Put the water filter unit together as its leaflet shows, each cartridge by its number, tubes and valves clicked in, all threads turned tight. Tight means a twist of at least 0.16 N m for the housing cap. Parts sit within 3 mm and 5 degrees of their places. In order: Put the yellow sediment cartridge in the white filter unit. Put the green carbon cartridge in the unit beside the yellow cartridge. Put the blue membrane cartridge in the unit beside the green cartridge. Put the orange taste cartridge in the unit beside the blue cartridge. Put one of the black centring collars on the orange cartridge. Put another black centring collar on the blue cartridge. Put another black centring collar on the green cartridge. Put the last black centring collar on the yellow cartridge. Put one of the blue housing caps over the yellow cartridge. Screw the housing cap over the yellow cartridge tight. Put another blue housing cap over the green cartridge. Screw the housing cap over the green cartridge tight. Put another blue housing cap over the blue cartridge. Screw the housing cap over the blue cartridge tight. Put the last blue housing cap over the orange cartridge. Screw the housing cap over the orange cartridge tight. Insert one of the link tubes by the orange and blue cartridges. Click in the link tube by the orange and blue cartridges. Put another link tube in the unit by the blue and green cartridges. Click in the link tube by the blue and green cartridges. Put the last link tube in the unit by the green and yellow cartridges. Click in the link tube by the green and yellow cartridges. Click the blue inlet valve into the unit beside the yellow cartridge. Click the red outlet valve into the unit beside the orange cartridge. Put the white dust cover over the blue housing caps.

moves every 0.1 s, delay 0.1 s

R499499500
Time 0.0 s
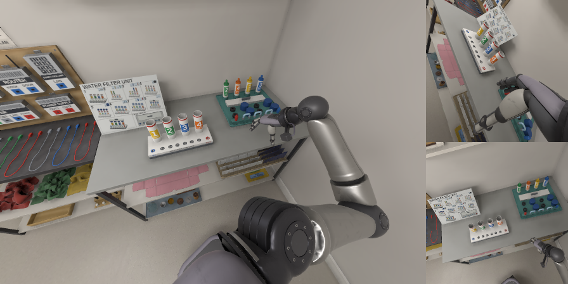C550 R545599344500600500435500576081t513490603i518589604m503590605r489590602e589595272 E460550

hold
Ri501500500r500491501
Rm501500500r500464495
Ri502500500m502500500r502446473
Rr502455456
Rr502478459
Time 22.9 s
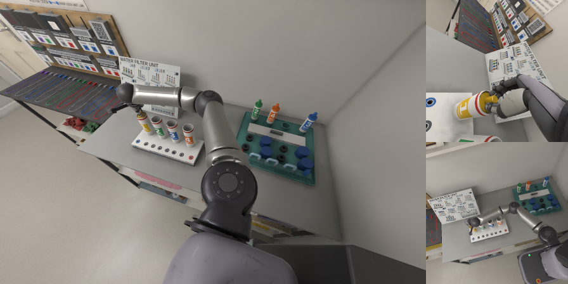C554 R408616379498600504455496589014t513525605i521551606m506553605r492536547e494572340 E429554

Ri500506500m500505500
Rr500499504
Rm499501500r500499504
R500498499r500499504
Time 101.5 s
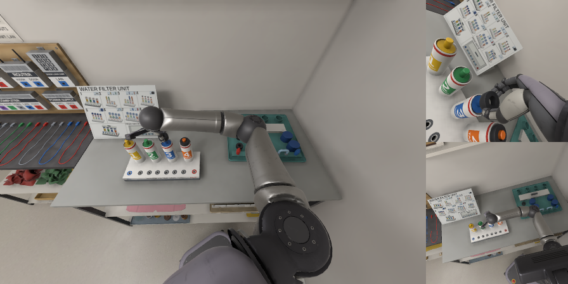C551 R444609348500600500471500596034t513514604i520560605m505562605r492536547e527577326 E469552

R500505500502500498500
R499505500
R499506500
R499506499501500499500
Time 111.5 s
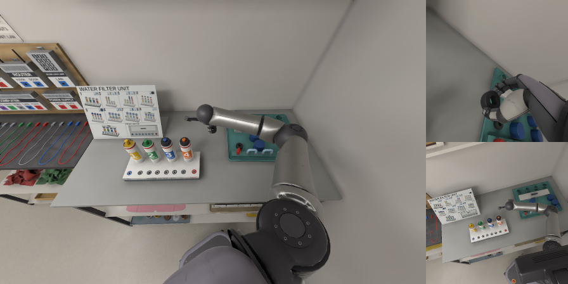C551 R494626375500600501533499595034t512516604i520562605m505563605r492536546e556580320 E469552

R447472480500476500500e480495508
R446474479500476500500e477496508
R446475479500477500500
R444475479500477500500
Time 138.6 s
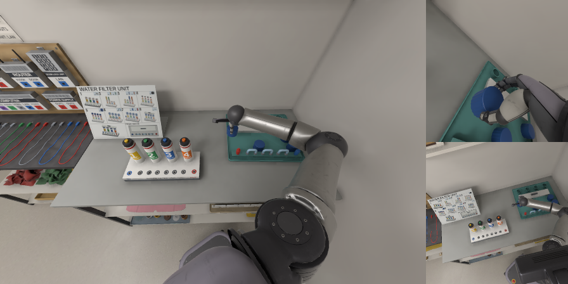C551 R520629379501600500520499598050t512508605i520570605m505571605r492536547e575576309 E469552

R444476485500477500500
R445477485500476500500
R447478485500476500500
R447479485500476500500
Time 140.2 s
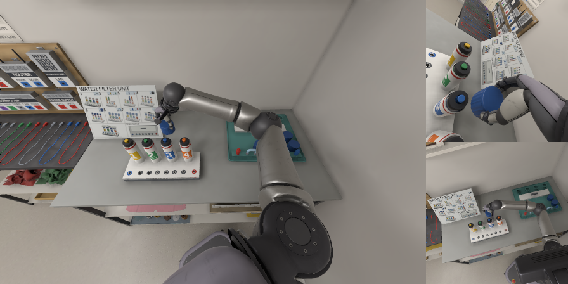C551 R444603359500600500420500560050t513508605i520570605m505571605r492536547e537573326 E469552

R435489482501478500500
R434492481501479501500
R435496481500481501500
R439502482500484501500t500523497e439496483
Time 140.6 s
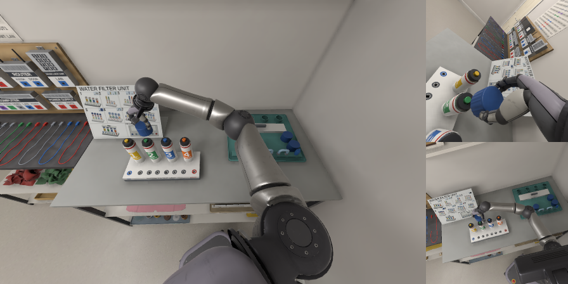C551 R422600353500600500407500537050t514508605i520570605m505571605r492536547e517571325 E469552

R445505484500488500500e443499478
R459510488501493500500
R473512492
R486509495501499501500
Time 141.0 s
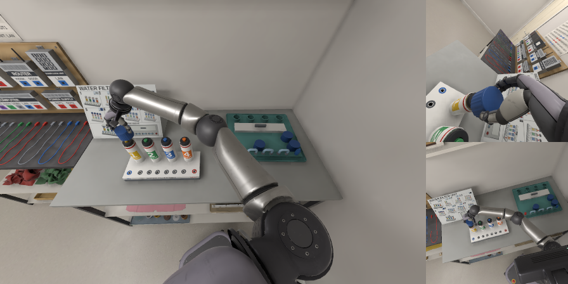C551 R405602348500600500403500524050t513508605i520570605m505571605r492536547e497570318 E469552

hold
R499501499
hold
hold
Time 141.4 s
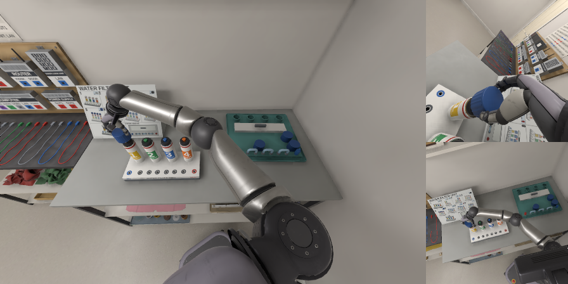C551 R402604347500600500403499523050t513508605i520570605m505571605r492536547e494571317 E469552

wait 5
R502502498499500499500
R503507497498500499500
R503511498
R501512498
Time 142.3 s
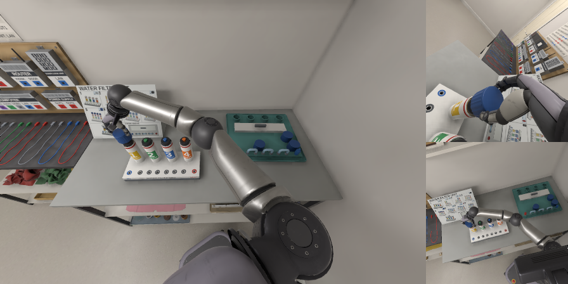C551 R403605347500600499403500523050t513508605i520570605m505571605r492536547e494571317 E469552

R500512498
R500512498
R500511499
R500509499500501500500
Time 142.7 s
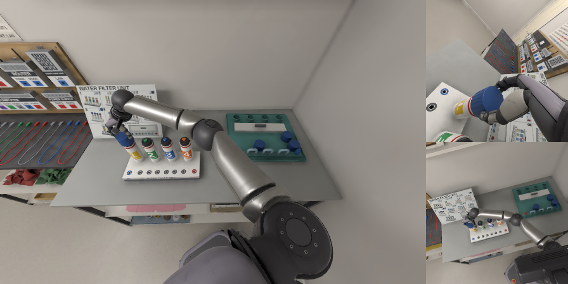C551 R403609347500600499403501523050t513508605i520570605m505571605r492536547e495573317 E469552

R500506499500508500500
R500503498500515500500e503502502
R500501499501521500500
R501500499501523500500
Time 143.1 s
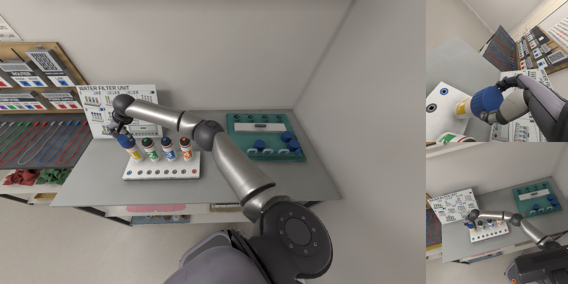C551 R403612347500600498405501531050t513508605i521570605m505571605r492536547e495574317 E469552

R501500499500523500500
R501499499500522500500t501517498i499491499m500492499
R501499500500515500500t500506500i499497500m500497500
Rt500499500i500501500m500501500
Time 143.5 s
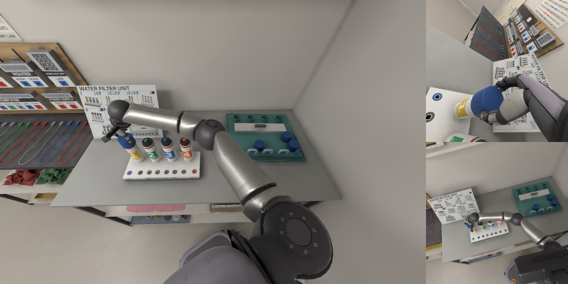C551 R403613347500600499416501555050t512508605i521570605m506571605r492536547e496573318 E469552

R501499499500503500500t500498500i500502500m500502500
Rt500497500i500503500m500503500
Rt500496500i500504500m500504500
Rt500496500i499504500r500499504
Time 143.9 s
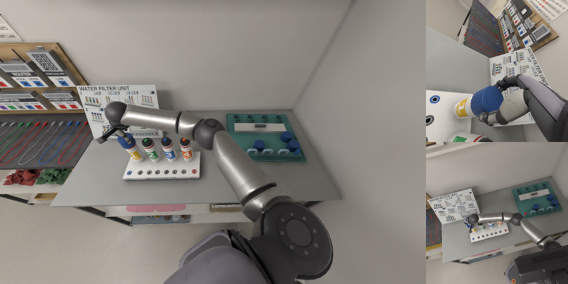C551 R403613347500600499421500561055t512506605i521573605m506574605r492536547e496573318 E469552

Rr500498505
R503499500500499500500i499501500r500498506e503505501
R518498507500495500500r500499505
R535498512500491499500
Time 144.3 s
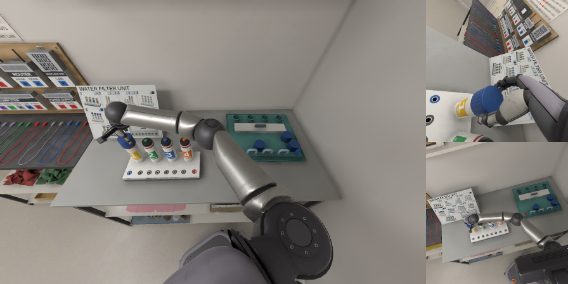C551 R403613347500600499420500561062t512502605i520577605m506577605r492534552e496573318 E469552

R545498506501487500500
R544499493500486500500i499495501
R530499472500485500500i500491501e538508510
R511499457500485500500i502491501
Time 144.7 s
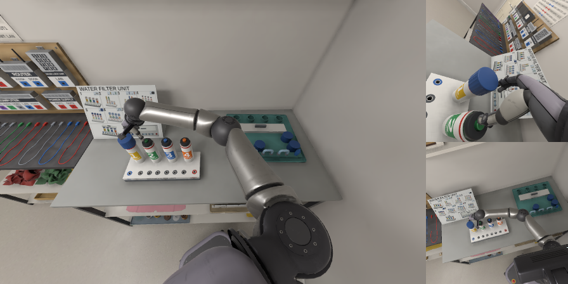C551 R416613350500600499414500551065t512502605i518582604m506577605r492534555e510575322 E469552

R488500454500485500500i502494501
R472501463500485499500i503500500
R462502482500485499500i501502500m501504500
R460504501500486499500i501503500m501509501e459501487
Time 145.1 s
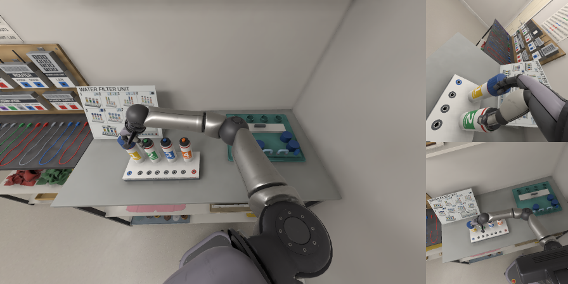C551 R416613338500600500407500536057t512502605i519573606m505569605r492534555e511576324 E469552

R469504515500490500500i500503500m500511501e467503488
R483503522m499512501
R494501522m498507500
R499499520m497503500
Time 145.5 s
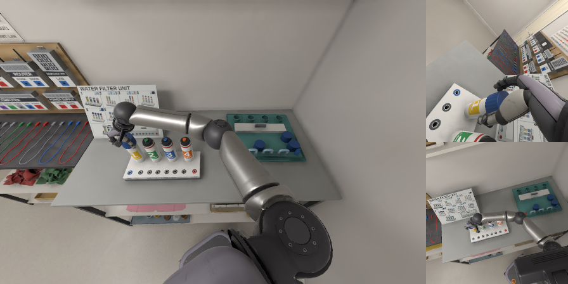C551 R406613339500600500403500523063t512502605i520576606m507579605r492534555e502576320 E469552

R499499519m497499500
R500499520m497496500
R512499526m498495500
R526499529m500495500
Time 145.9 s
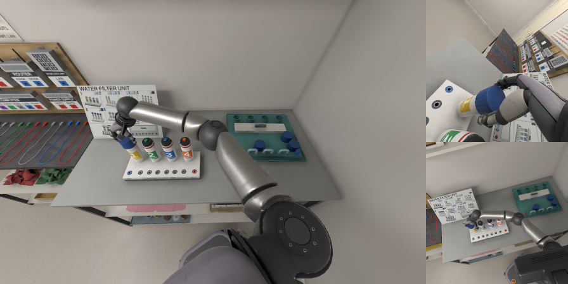C551 R405613346500600500403500523066t512502605i521579605m504582605r492534555e498576319 E469552

R539499519i498495500m501496500e534506514
R544499499i498489501
R534499471i500487502m501499500
R517499452i501489501
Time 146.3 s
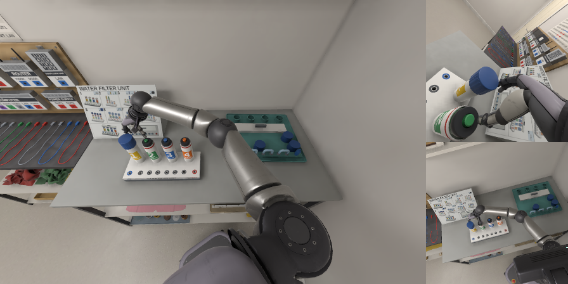C551 R415614353500600500403500524065t512502605i517582604m505577605r492534555e508577322 E469552

R491501447e504502501
R472502457i502500500e481503495
R459503477499499499500i502504500
R456504500i502505500m501510501
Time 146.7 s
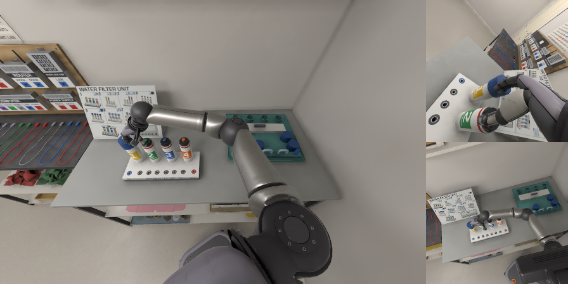C551 R416613339499600501403499524056t512502605i518571605m504568604r492534555e512578324 E469552

R468504516m500513501
R483503523i500502500m499513501
R496502523
R500500521m498502500
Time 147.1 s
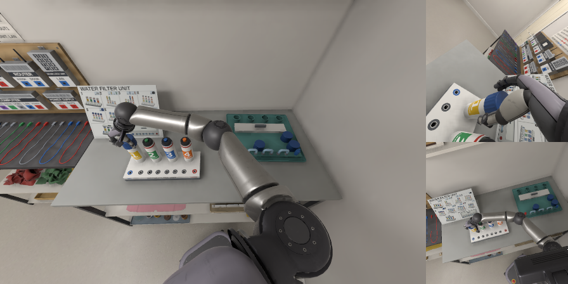C551 R406615340501600500403501523064t513502605i520576605m507580605r492534555e501577320 E469552

R501499519
R503500520m497496500
R515500524m498495500
R529499527i499496500m500495500e520506508
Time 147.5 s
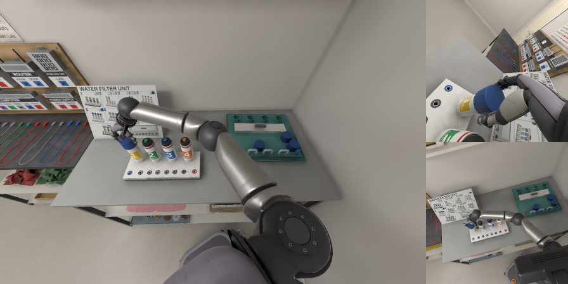C551 R405615347500600500403501523067t512502605i521580605m505582605r492534555e498576319 E469552

R540499514i498493501e537507515
R544497496i499488502m501498500e548508516
R538492486i500485502
R525486488i501486502
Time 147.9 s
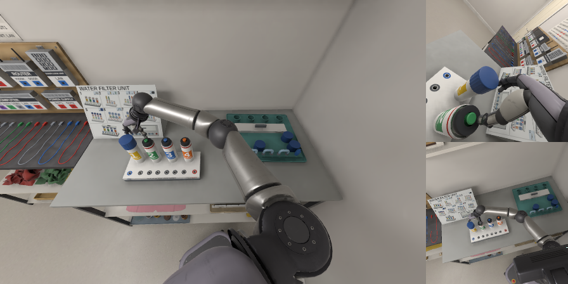C551 R416615353500600500403500524066t512502605i517584604m505578605r492534555e508578322 E469552

R500486507i501495500
R477491523i501503500
R470496521i501505500
R473499508i501505500
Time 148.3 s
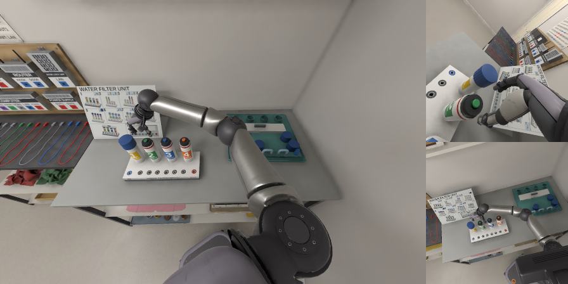C551 R418611355500600500403500523060t512502605i519572606m505577605r492534555e509576323 E469552

R480500498
R482500494
R482501494
R482503492
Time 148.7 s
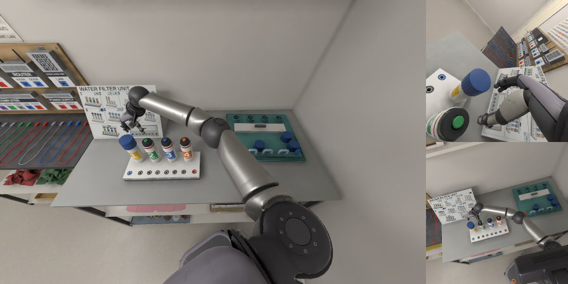C551 R411611356500600499403501523063t512502605i520576606m505577605r492534555e499574319 E469552

R482508480e489507494
R484512470
R489511473
R494506484
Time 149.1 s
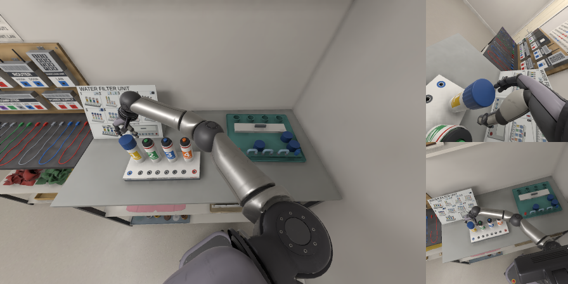C551 R405614351501600500403501523063t512502605i520576606m505577605r492534555e495575317 E469552

hold
hold
hold
hold
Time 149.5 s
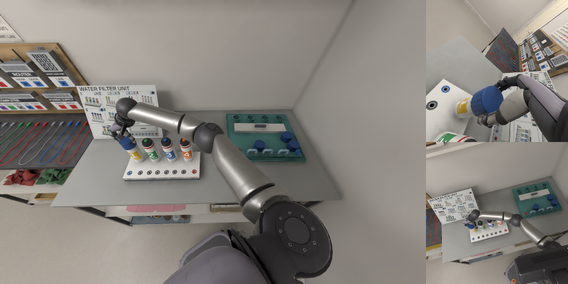C551 R403616347500600500403500523063t512502605i520577606m505577605r492534555e495576317 E469552

Rt500504500i500496500m500495500
hold
Rm500495500
Rt500503500i500496500m500495500
Rt500504500m501500500
Ri500501500m500501500
Rt500502500i500499500m500498500
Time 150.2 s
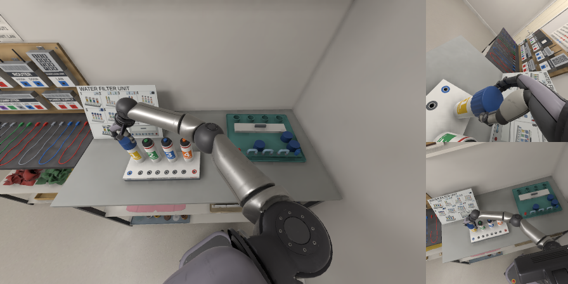C551 R403616347500600500403500523054t513506605i520572606m505573605r492534555e495576317 E469552

Rt500507500i500497500m500494500r500500499
Rt501512499i499492500m500491499r500500497
Rt501513499
R501498499500504500500t501514499i499492500m500491499
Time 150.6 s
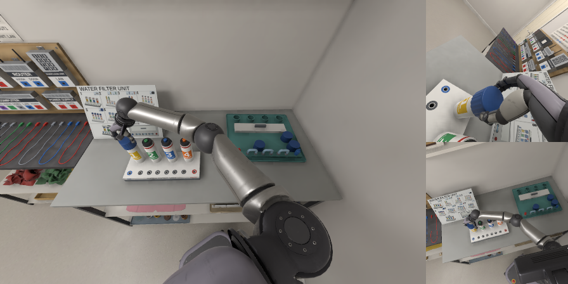C551 R403616347500600500403500523052t513508605i520572606m505572605r492534553e495576317 E469552

R501498499500512500500r500500498
R501498499500519500500r500500498
R501499499500524500500m499490498r500500498
R501498500500525500500
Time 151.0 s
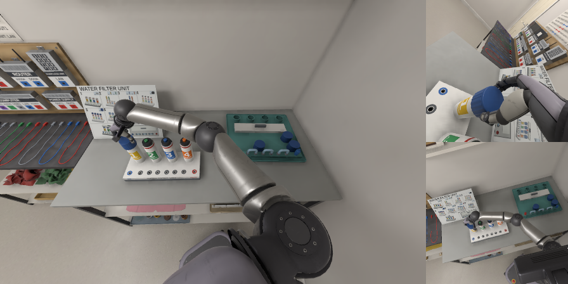C551 R403615347500600499407500537051t510508605i520571606m506573606r492534551e496576318 E469552

R501498500500525500500t505513499r500500498e496496499
R501498499500522500500
R500498498501516500500
R500498498501512500500t507514499m499492499r500501499
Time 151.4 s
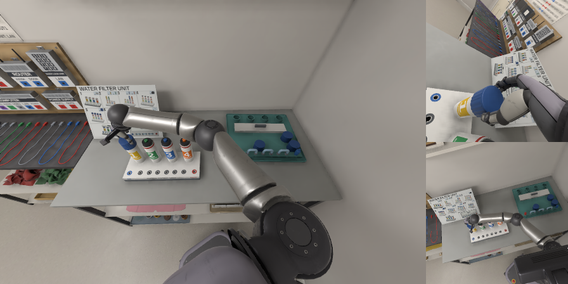C551 R403615347500600499420500560051t509508604i521571606m505571605r492534549e496574317 E469552

R500498499501509500500
R500498499500508500500t509514499i498493499
R500498499500508500500
R500499498500499500500r499501499
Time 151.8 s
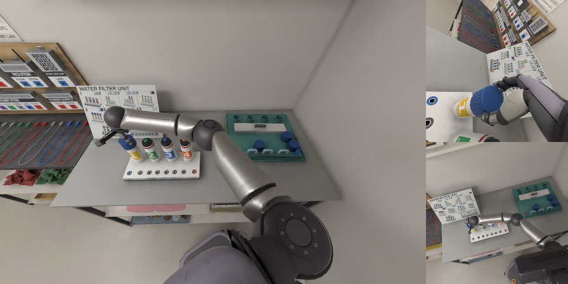C551 R403615347500600500427500568050t510508604i521571606m505571605r492535548e495573317 E469552

R500499498
hold
hold
hold
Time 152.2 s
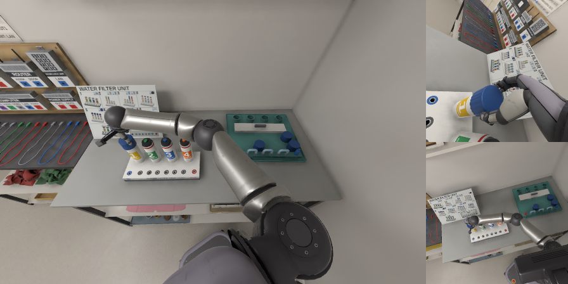C551 R403615347500600500425500566050t511508605i520571605m504571605r491536547e495573317 E469552

Rt505509500i499495500m500495500
Rt501502500i500499500m500499500
Rt500499500i500501500m500501500
Rt500498500i500502500m500502500
Rt501497500i500504500m500503500
Rt501494500i500505500m500505500r500500501
Rt501494500i500505500m501506500r500499504
Rm501504500r501498505
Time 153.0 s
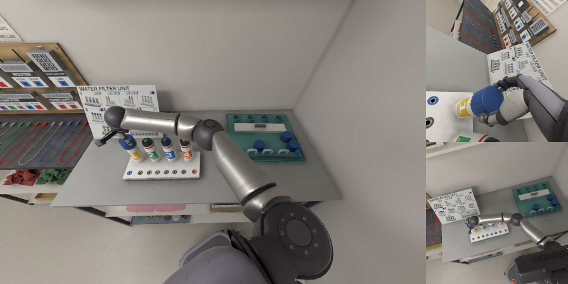C551 R403615347500600500425500567058t511504605i520576605m504575605r491536547e495573317 E469552

Rt501498500r501498506
hold
R500496499r500500503
R500488499
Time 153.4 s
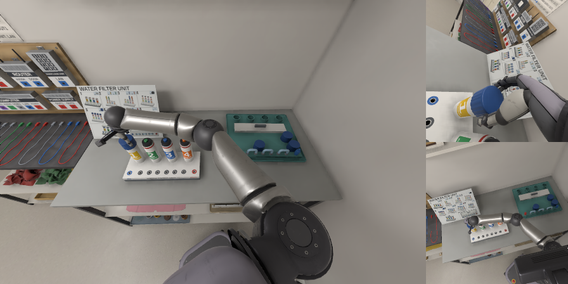C551 R403615347500600500426500567066t512500605i520579605m505579605r492533553e495573317 E469552

R501480499t500499500i500501500m500501500
R504477499r500500501
R510479500
R523482502500502500500
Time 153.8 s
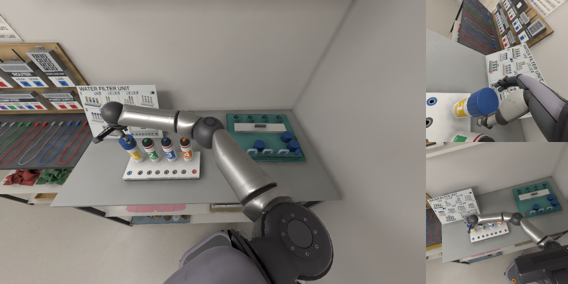C551 R403610347500600500426500567067t512499605i520579605m505579605r492534555e495570317 E469552

R536485505500506500500e534498516
R550490506500510500500e546501518
R559494507500513500500e552502517
R564498508500516500500e557501514
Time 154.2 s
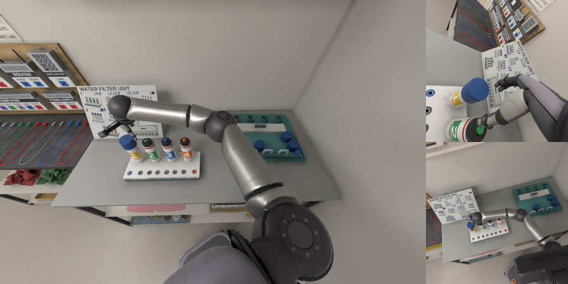C551 R414606349500600500429500571068t512499605i520580605m505579605r492534555e506569322 E469552

R566501508500517500500
R566504508500519499500
R566507508500520499500
R566509508499522499500e550503499
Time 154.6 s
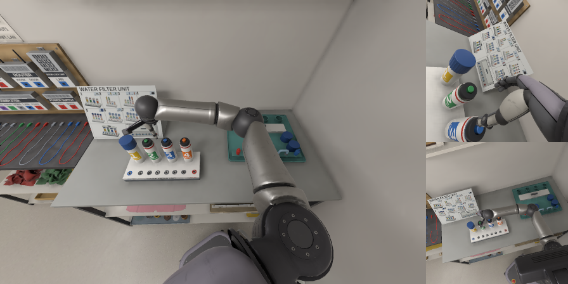C551 R436606352499600501445499583068t512499605i520580605m505579605r492534556e525570326 E469552

R565510508499522500500e549505496
R564512508499523500500e545506492
R562512508500523499500e544505490
R561513508500523499500e539505489
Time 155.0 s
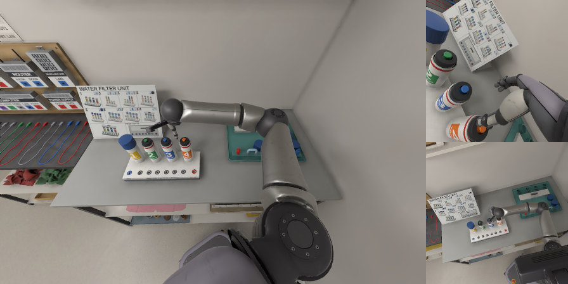C551 R458609356499600500468500595068t512499605i520580605m505579605r492534556e542570325 E469552

R560514508500523499500e538506487
R560515507500523499500
R559515507500523500500
R558516507500523500500
